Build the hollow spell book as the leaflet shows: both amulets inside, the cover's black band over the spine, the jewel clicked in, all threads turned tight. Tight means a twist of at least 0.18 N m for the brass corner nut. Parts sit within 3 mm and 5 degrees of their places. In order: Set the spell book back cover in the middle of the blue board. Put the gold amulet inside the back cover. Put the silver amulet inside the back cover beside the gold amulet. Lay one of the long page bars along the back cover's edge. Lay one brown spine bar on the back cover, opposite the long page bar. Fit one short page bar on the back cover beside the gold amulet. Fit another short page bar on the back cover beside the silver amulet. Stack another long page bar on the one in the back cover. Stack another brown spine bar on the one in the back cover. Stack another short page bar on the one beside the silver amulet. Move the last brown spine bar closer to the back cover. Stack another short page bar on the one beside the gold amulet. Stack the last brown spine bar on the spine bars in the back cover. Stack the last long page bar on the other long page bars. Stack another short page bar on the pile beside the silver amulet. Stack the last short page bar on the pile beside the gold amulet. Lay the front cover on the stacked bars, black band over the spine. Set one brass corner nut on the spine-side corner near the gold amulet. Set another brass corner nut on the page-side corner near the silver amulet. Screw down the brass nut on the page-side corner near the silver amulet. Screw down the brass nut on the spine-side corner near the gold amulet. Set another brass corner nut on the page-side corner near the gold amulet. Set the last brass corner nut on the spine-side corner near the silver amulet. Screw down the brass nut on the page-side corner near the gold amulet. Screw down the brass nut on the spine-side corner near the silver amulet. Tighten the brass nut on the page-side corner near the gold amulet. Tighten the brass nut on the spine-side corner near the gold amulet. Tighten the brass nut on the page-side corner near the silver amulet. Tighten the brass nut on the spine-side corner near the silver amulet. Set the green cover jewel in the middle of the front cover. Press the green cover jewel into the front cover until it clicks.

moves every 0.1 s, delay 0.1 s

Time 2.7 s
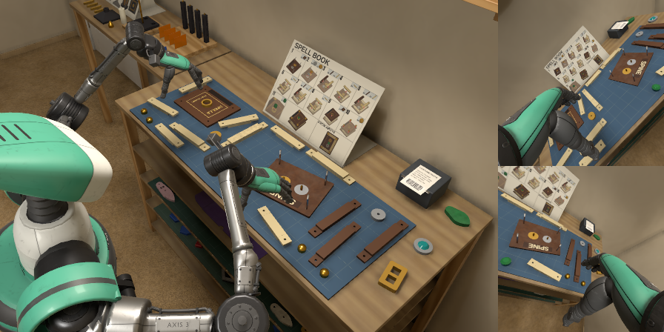C545 R512710429500600501590499543096t515488623i521606624m504606625r487607622l472604602e500691337 L452695526500600500410500457096t515512623i521394624m504394625r487393622l472396602e368703509

hold
B502502502
B507508506
R500500501 L500500501 B515516513
B522524519
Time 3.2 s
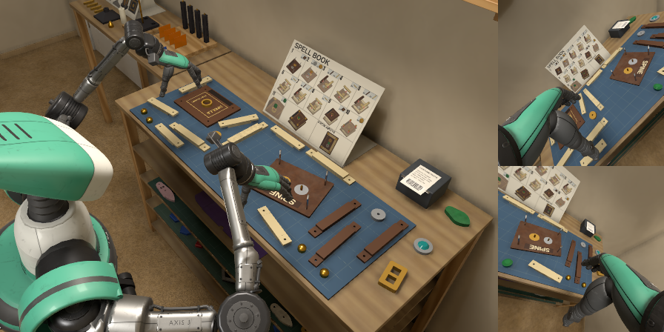C545 R512710431501600501590499544096t515488623i521606624m504606625r487607622l472604602e501691340 L451694528500600500410501456096t515512623i521394624m504394625r487393622l472396602e368703511

B527530524
B531536528
B535539531
B536541533
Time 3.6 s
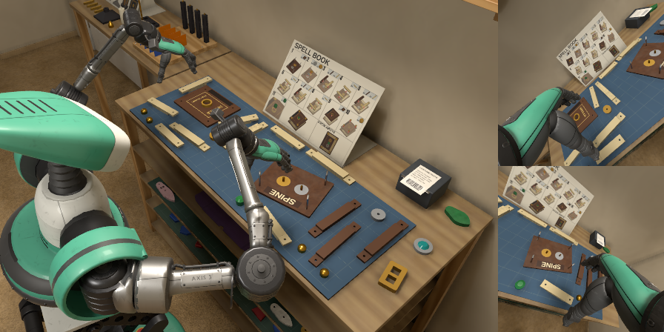C545 R513710459500600501586499551096t515488623i521606624m504606625r487607622l472604602e508691363 L445695551500600500414500449096t515512623i521394624m504394625r487393622l472396602e364703525

B536541533
B535539531
B532536529
B528531525
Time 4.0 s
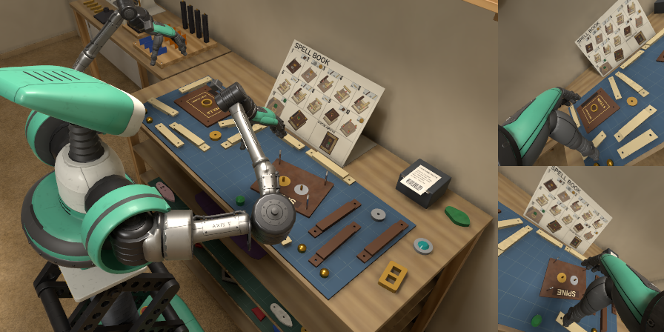C545 R511710493500600500581500559096t515488623i521606624m504606625r487607622l472604602e516691397 L435695578500600500419500441096t515512623i521394624m504394625r487393622l472396602e357703544

B522525520
B516518515
B509510509
hold
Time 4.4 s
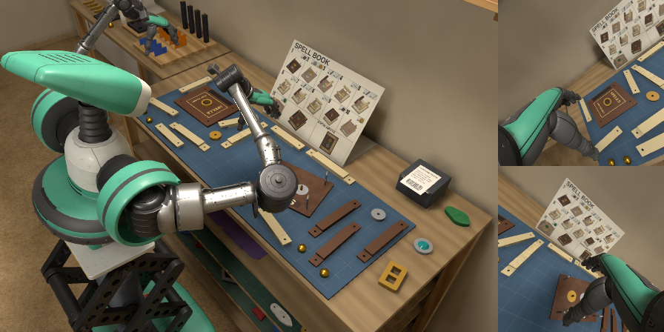C545 R509710511500600500578500563096t515488623i521606624m504606625r487607622l472604602e519691419 L428695592500600499422500437096t515512623i521394624m504394625r487393622l472396602e350703555

hold
hold
hold
hold
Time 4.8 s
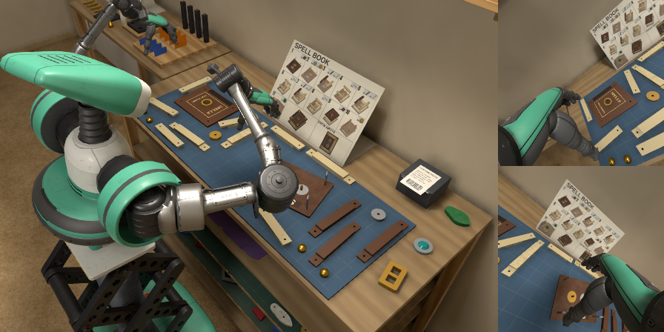C545 R509710511500600501577499563096t515488623i521606624m504606625r487607622l472604602e519691420 L427694592500600500422500437096t515512623i521394624m504394625r487393622l472396602e350703556

hold
Lr500501500
Li501500500m501500500r500518501l500505503
Li502500500r501547490l503533506
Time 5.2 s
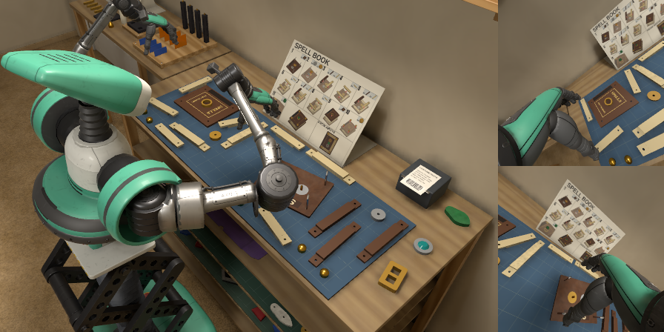C545 R508710512500600501577499563096t515488623i521606624m504606625r487607622l472604602e519691421 L427695593500600500422500437096t515512623i521394624m504394625r487394622l472396602e350703556

Li502500500m502500500r502562461l507560489
Lr502544450l507557460
Lr501517458l502529455
Lr501502480l500504471
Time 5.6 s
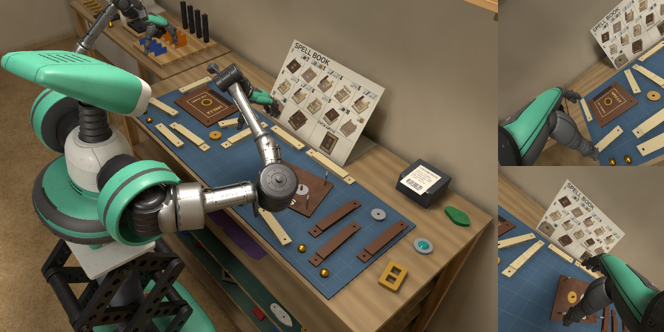C545 R508710512500600501577499563096t515488623i521606624m504606625r487607622l472604602e519691420 L427695593500600500422500437096t515512623i523394624m506394625r489459579l478462580e350703556

Ll500499489
hold
Rr500499500 Lr500500499l501500497
Ri501500500m501500500r500482501l500495503
